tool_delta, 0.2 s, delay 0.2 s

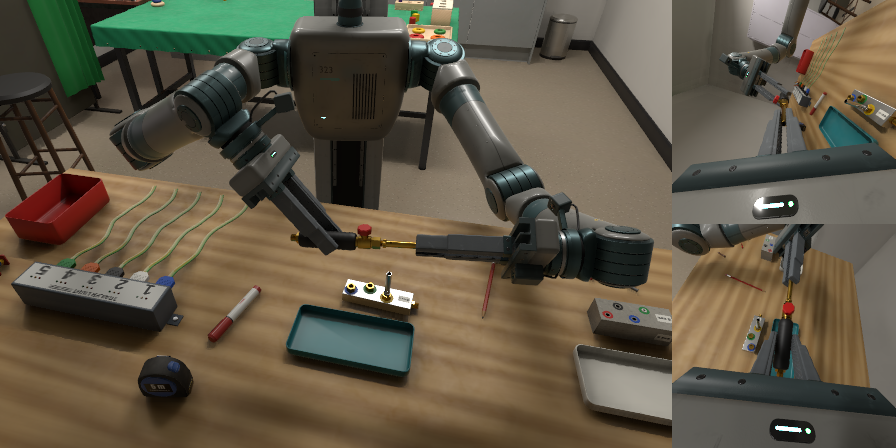R -11 432 495, 63 74 -24, -20 -14 -97, 27. L 128 424 469, -98 8 18, 15 88 45, 9. Camera 1435, 0 63 78, 100 0 0

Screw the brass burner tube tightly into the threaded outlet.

R500500500499501501490 L500501500501500571515
